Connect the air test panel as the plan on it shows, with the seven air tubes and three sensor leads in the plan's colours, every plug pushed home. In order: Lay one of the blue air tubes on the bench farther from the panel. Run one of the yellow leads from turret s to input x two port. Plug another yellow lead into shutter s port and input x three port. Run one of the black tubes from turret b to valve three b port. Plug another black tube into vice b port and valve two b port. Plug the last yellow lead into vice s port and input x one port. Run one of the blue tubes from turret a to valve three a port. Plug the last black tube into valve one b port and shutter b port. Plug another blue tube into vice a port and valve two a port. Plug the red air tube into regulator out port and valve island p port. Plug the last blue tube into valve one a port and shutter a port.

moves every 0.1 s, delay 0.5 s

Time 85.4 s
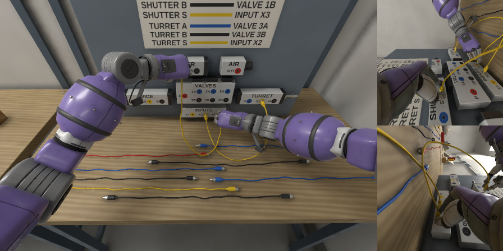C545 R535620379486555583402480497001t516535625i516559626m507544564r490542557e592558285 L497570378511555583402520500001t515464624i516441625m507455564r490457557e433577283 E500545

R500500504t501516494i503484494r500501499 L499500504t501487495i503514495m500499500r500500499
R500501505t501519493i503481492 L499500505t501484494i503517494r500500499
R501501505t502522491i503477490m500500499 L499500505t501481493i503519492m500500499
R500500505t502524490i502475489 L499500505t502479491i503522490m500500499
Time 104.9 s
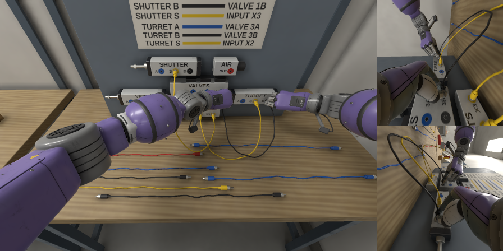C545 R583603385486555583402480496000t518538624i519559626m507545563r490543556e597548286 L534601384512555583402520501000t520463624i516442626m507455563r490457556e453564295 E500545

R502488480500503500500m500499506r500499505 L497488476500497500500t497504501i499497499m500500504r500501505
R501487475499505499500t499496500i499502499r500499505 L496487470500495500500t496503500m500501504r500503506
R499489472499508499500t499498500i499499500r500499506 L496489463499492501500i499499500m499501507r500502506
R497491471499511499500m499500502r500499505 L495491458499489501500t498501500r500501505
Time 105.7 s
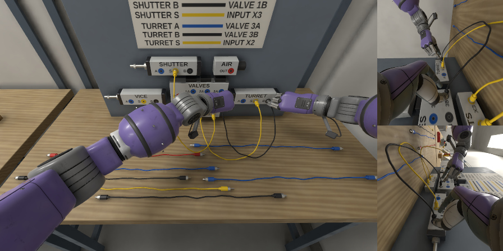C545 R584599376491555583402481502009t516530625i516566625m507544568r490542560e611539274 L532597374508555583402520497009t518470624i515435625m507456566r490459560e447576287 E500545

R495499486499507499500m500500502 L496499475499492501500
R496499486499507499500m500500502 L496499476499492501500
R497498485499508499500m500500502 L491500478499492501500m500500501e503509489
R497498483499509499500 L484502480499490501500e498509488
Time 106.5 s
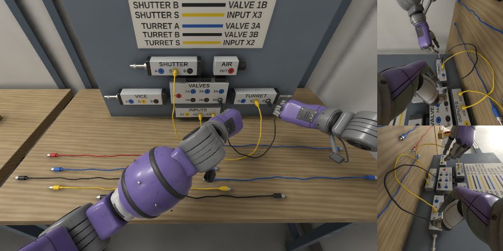C545 R582594356518558580407484533009t515530624i515564626m506544573r490540566e625542248 L526592343481557580407516466009t515470624i515436625m506457574r490460566e451596268 E500545

R490507471499517499500 L448514492498484502500
R490508471499517498500 L449514493498484502500
R490509471498518498500 L448514492499484502500
R491509471498518498500 L449513490499484502500e477502481
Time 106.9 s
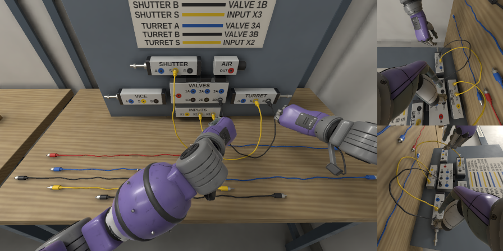C545 R581594350529558576411486544009t515530624i515564626m506544574r490540566e626548241 L518593335470558576412515454009t515470624i515436625m506457574r490460566e449599262 E500545

R491509471498517498500 L450511487498483502500e478501482
R490510470498517498500 L449510484498483502500
R490510471498517498500 L451508480498483502500
R490511470497518497500 L452506476498483502500
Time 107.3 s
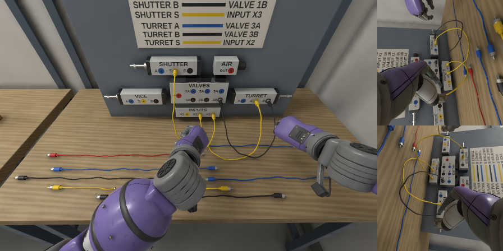C545 R578596336548559565425489566009t515530624i515564626m506543574r490540566e625552239 L495598330452559565426511434009t515470624i515436625m506457574r490460566e441603253 E500545

R491511471497518497500 L456504473499484502500
R491513474498517498500 L457504471499484502500e482497477
R492517478498516498500 L458506471498484502500
R493521482497516497500 L461510473498483502500
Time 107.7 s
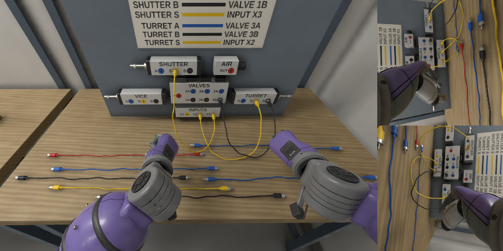C545 R575600323564559550444491582009t515530624i515564626m506543574r490540566e621562240 L473603324437559550443508419009t515470624i515436625m506457574r490460566e431603244 E500545

R495525488497515497500 L471519479498483502500
R496528493498512498500e475525495 L482526487498485502500
R498529497499510499500 L491530494498487502500
R499525499499508499500 L497529499499490501500
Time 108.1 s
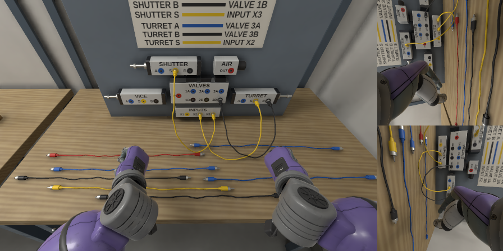C545 R572604310575558531466494594009t515530624i515564626m506543574r490540566e612577243 L453605312426558533463506407009t515470624i515436625m506457574r490460566e423603233 E500545

R500521501499507499500 L500525500499492501500
R500516501499505500500e489510496 L501518501500494501500
R500508500 L501509501
hold
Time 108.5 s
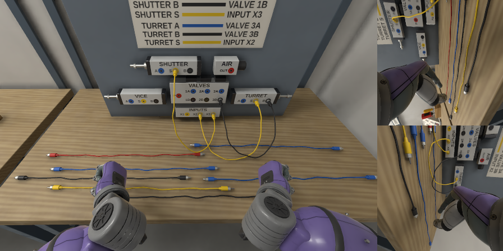C545 R570614304582557512487498599009t515530624i515564626m506543574r490540566e602588243 L440613303419557513485502401009t515470624i515436625m506457574r490460566e421602225 E500545

hold
hold
R500505501 L500505500
R500511501500499500500e497504493 L500510500e497499500
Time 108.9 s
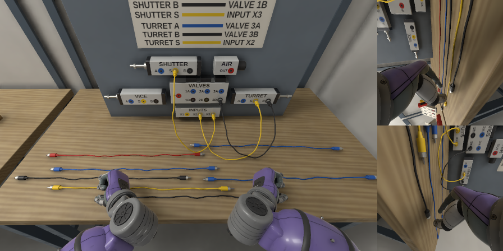C545 R570623304583556503497499600009t515530624i515564626m506543574r490540566e596594241 L439623302417556502498501400009t515470624i515436625m506457574r490460566e426605224 E500545

R500514500e495506489 L500513500499501499500
R500513500e495506490 L500513500
R500511500 L500511500500500500500
R500508500 L500508500
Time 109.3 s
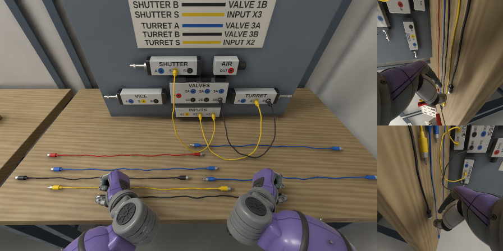C545 R570623304583556502498499600009t515530624i515564626m506543574r490540566e595594241 L440624302417556502499502400009t515470624i515436625m506457574r490460566e427605224 E500545

hold
hold
R500501500 Lt501500501
Rt501500500
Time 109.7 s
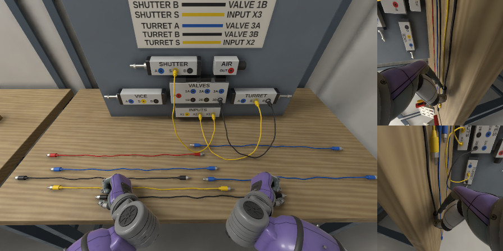C545 R570629304583556503497499600009t515530624i515564626m506543574r490540566e594596237 L440629302417556502498501400009t515470624i515436625m506457574r490460566e426604224 E500545

Rt501503500i500496500 Lt501499501i500503500
Rt501505500i501494500 Lt501495500i501505500
Ri501493500 Lt501494500i501506500
Rt501505500i501492499 Lt501493500i501507500
Rt500505500i501491499 Lt501494499i501508499
Rt500503500 Lt501494499i501509499
Rt501505498i502491497 Li501508498
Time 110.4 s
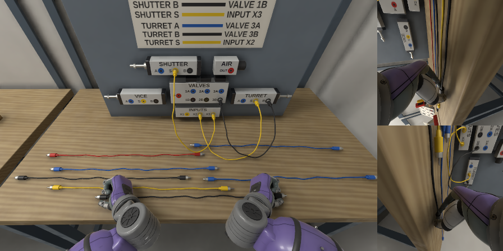C545 R570630304583556503497499600009t514530624i515564626m506543574r490540566e593596237 L440630302417556502498501400009t514470625i515436626m506457574r490460566e426605224 E500545

Rt502511496i503486495m500500497r500500497 Lt501490497i502513496m500500498r500499498
Rt502515494i503482493 Lt502485495i503519493m500500497r500500497
R500502499m500500497r500500497 Lt502484494i503519493m500500497r500500497
Rt501514495i503481493m500500497r500500497 Lt502483494i504520493m500500497r500500497
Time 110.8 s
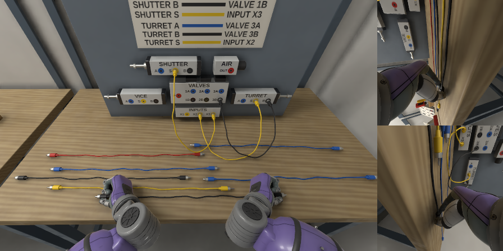C545 R570630304583556503497499600002t514535625i515560627m506544574r490540566e593596237 L440630302417556503498501400001t514464625i515439627m506457574r490460566e426604224 E500545

Rm500500497 Lm500500497r500500497
Rm500500497r500500497 Lm500500497r500500497
Lt502484494m500500497r500499497
Rt502514495m500500497r500501497
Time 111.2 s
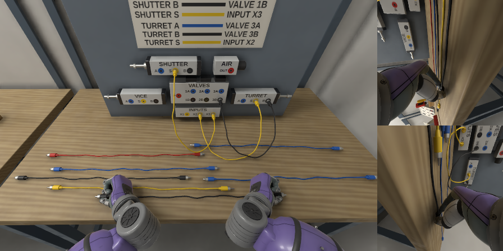C545 R570630304583556504497499600000t515536624i516559626m506544572r490540564e593596237 L440630302417556503498502400000t514463625i515440627m506456573r490459565e426604224 E500545

R500501499 L501502499m500500497r500499497
R499494499500498500500 L501496499499502499500
R499486499500496500500m500500497r500501499 L502488499499504499500m500500497r500499498
R499478499500494500500t502513496i503485494 L502479499500506499500t502486496i500517494
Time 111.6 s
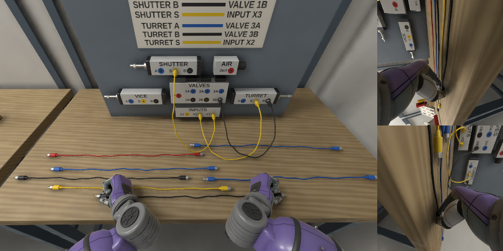C545 R570630304583556504497499600000t515536624i516559626m507544568r490540560e593596237 L439629302417555503498502400000t515462625i517440627m506456569r490460560e426604224 E500545

R498472499500493501500t501508498i502490497m500501498r499501499 L502472499501507499500t503491498i499512496m500499498r500499499
R496468501501491501500t501507498i501491497 L502468501502509500500t503492498i499511497r500499500
R494464505502489501500t501508498m500500501 L504464504502511501500t503490497i501510497m500499500r500500501
R491465511501487501500t501509498r500500501e513486511 L505465511503514501500m500500501e483491511
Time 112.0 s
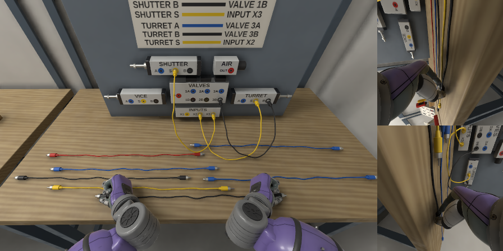C545 R570629304583556504496499600000t515536624i516558626m507544566r490541557e594596237 L440629302417556503497501400000t514462624i518441627m506456566r490458557e426604223 E500545

R488467517501485501500t501508498 L507468518505516501500e481489514
R484470522502483502500t501509497 L508471522506517501500e481488514
R482472525502482502500t502511497i502489497 L508473524506517501500t501490497
R482473525502483502500t502512496i502488496m500501499r500500499 L509475524506517500500t501489496i502512496
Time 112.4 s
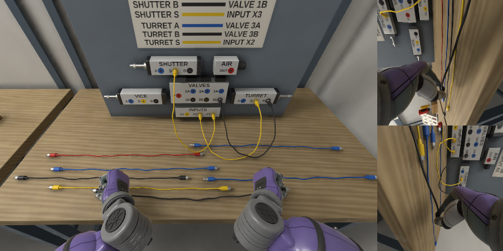C545 R569618304581557514485498599001t515535624i516558626m507545563r490542556e598593237 L441618302419557513486503401001t515464625i516441627m506455563r490457556e421602223 E500545

R481475524502483502500t502514496i503486495 L510477524507517500500t501487496i502513496m500500499
R477476524502482502500t502515495i503484494r500501499 L511478524507518500500t501485495i502514495r500500499
R475479522501482502500t502516495i503483494 L513481523507518499500t502484495i503516495
R473480522502482502500 L515482523506518499500t502483494i503517494
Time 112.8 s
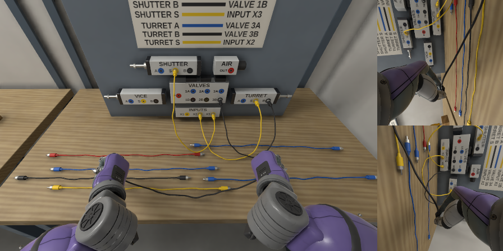C545 R564605310576558529467496594001t515535625i516558626m507544564r489542557e603587242 L443605308422554531468508406001t516464625i515441627m506455564r490457557e414598228 E500545

R472483522502482502500 L516484522505518499500t502482493i503518493r500499500
R470485523502482502500 L517486522504519498500t502482494
R469488523502482502500 L517490523503519497500t502483494
R472494523502482503500 L516495524502519497500
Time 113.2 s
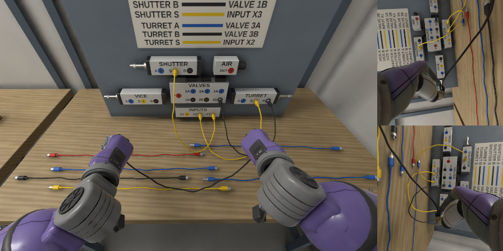C545 R554593322563558551442492581001t515535624i517557626m507545563r489543556e604583249 L448594321434549557443516420001t515464625i516441627m506455563r490457557e407592233 E500545

R475500524501482503500 L515501525502519498500
R478507526501482502500 L514508527501518498500
R480513528502481502500e503489509 L512514529499519498500
R484520530502481502500t504516494 L510520531497519499500
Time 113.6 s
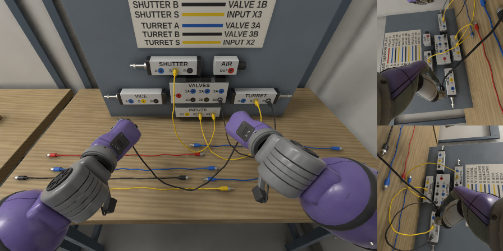C545 R541586332546558567423489563001t515535624i518557626m507545563r489543556e603580257 L456586331452545576424523439000t515464625i516442626m506455563r490457556e401586239 E500545

R487525532502481502500 L509524533496518500500
R489526532501483502500 L509526533495517501500
R491525533501484502500 L507524534494516502500
R495521535501486502500 L502520536494513502500
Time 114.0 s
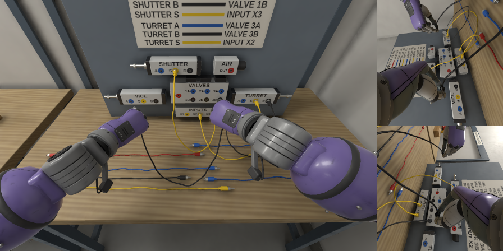C545 R529585343526558577410486541001t515535624i518557626m507545563r489543556e602577262 L463586342475543587412526462000t515464625i516442626m506455563r490457556e397580244 E500545

R498516534501490502500 L499515535495510502500
R501511531500494501500 L497509532496507503500
R502507526500496500500 L497505527
R502503521500498500500 L499502520498502501500
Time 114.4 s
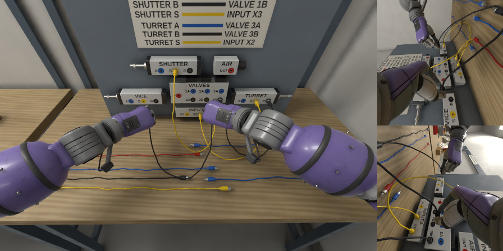C545 R522593356504556583403483516001t516535624i518558627m507545563r489543556e602572267 L469595355498548588404525484000t515464625i516442626m506455563r490457556e396570256 E500545

R502501515 L500502514t501485495i503515495m500499499
R501500508t503513496i500485494m500500499 L500500508t501489497i502510497
Rt503509497i499490496 L501501503500500501500t500491497i501509497m500500501
Rt502507498i499492497m500499500 L500500500t501490497r500501501
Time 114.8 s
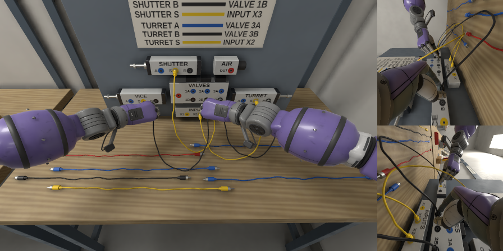C545 R520600370489555583402480500001t516535624i518558627m507545563r489543556e599559279 L470602369510553584402521498000t515464625i516442626m506455563r490457556e400552275 E500545

Rt501508498m500499501r500499501
Rm500500502
hold
hold
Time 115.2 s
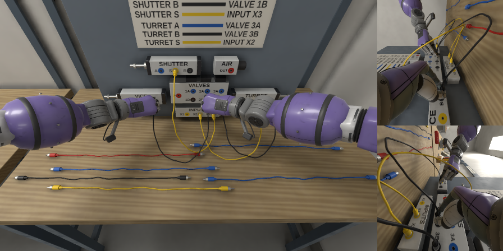C545 R520601377488555583402480499001t516535624i517558626m507545563r489543556e594548287 L470602376511555583402521499001t515464625i516441626m506455562r490457556e405547281 E500545

hold
hold
R499501502501498500500 L500499502500501500500
R500501505501496500500t499509498m500499500r500500501 L499499505
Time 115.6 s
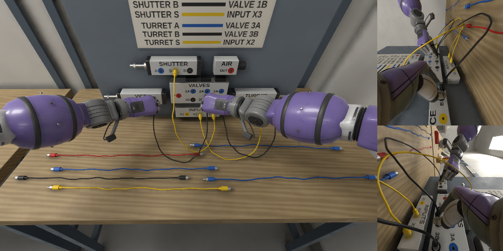C545 R520601377488555583402480499002t517534625i516558626m507545564r489542557e594548287 L470602376510555583402520499001t515464625i516441626m506455564r490457557e405546282 E500545

R501500506501496500500 L499499506500501500500
R501500506 L500500505
R500500504 L500500504
R500500503 L500500504
R500500503
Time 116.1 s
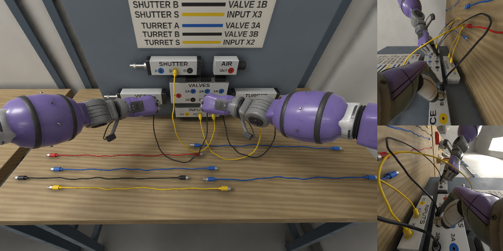C545 R520601377486554583402480497002t517534625i516558626m507545564r489542557e593547288 L469602377511555583402520500001t515464625i516441626m506455564r490457557e405546282 E500545

R500500503t500509497i501492498 L500500503t501489497i502510497m500500501
Lt501488496i502512496
Rt500510497i502490497r500500499 Lt500486496i502514496m500500499r500500499
Rt500511497i502487496m500501499 Lt500485495i502515495
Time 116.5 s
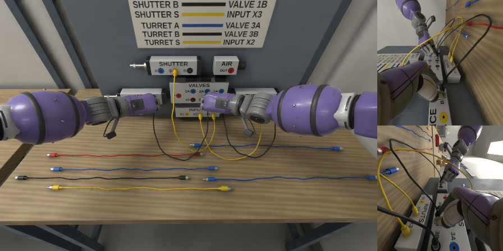C545 R521601379484554583402480494001t516534625i516558626m507544565r489542558e590542291 L469602379512555583402520501001t515464625i516441626m506455564r490457557e407545284 E500545

Rt500512496i502486495 Lt501483494i503517494
Rt500517494i503482493 Lt502479492i504521492
R500500503t502526489i505474488 L499500503t503470487i506530486
R500500505t502531485i506469484 L499500504t503468485i505533484
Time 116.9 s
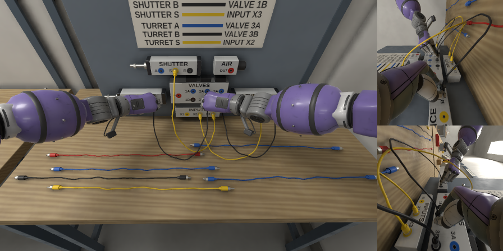C545 R521601380484554583402480494001t516535625i516559626m507544564r489542558e589542291 L469602380512555583402520501001t515464625i516441626m507455565r490457557e408545284 E500545

R500500506r500501499 L499500505i505533483r500499500
R501500506m500500499 L499500507
R501500507e494493503 L499500508t504468485
R501500507e493494504 L498500508
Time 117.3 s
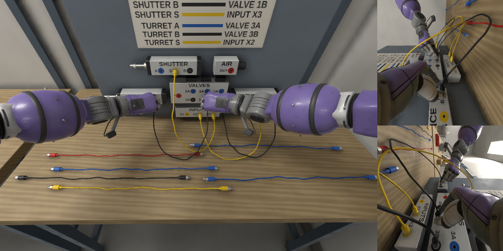C545 R521601380484554583402480494001t516535625i516557626m507545564r489542557e589542291 L469602380512555583402520501000t515463625i518441627m507455563r490458556e408545284 E500545

R502500508e494497504 L498500509
R502501509e494499504 L498501510
R502501510e494499503 L497501511
R502501511500501500500e493499504 L497501512
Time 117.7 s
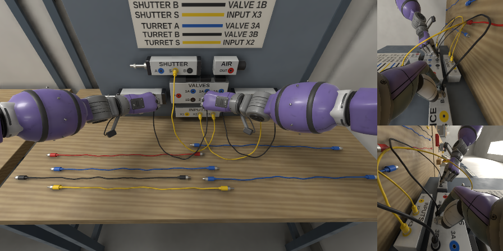C545 R521601381484554583402480494000t516537624i516558626m507545563r489543556e588541292 L469602381512555583402520501000t515463625i516442626m507455563r490457556e409544285 E500545

R502501512e493500504 L498502511
R501502510i506468483 L497500511
R501501510
hold
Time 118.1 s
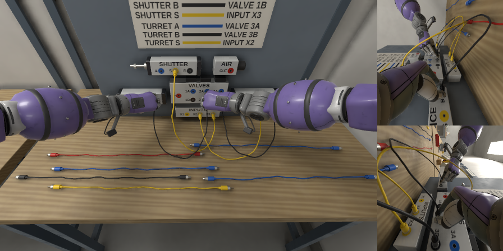C545 R521601382484554583402480494000t517537624i516558626m507545563r489543556e586540294 L469602381512555583402520501000t515463625i516442626m507455563r490457556e410544286 E500545

hold
R502502506t501516495i503483494 L498501507t501483494i503518493
R502502503t500501500i500500501 L498501503t499500500i500501500
R502502503t500499500i500501500 L498501503t500501500i500499500
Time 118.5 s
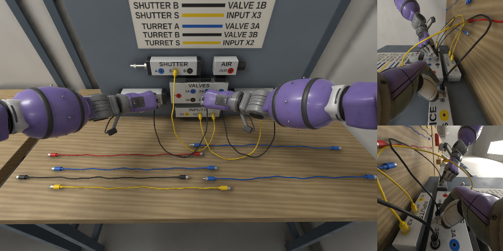C545 R521601384484554582402480494000t517537624i516557626m507545563r489543556e585539295 L469602383513555583402520502000t516463625i516442626m507455563r490457556e411544288 E500545

R501501502t500498500i499501499 L498501502t500502500i500499500
R501497494500501500500t500497500i500500499 L498497495t500502500i500500499
R502493486500502500500t500497500i500501499 L498493487500498500500t500503500i499499499
R503491482500503500500t499495500i499505499m500499504r500498504 L498490483500497500500t500506500i499496499m500502503r500502504
R501491481500503500500t499497500r500497506 L498492481i500497499m500503505r500501505
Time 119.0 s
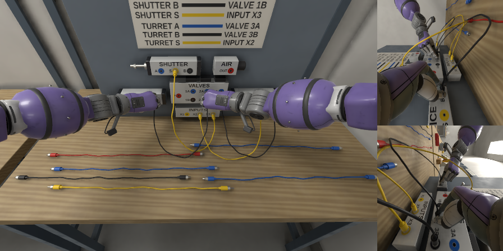C545 R521601383484554583402480494001t517536624i517558626m507545563r489543556e586539294 L469602382512555583402520501000t516463625i516441626m507455563r490457556e410544287 E500545

R500492482499503500500t498498500i499503500m499499508r501497507 L498492483500498500500i500498499m500501507r500501505
R498493482499504499500i500499500m499500505r500499505 L499494482500496500500i500501500r500501505
R500494484500506499500i500499500m500501504r500500504 L499495480499495501500m500500503r500501504
R503494487500508499500m500500502 L498496479499494501500m500500502r500501504
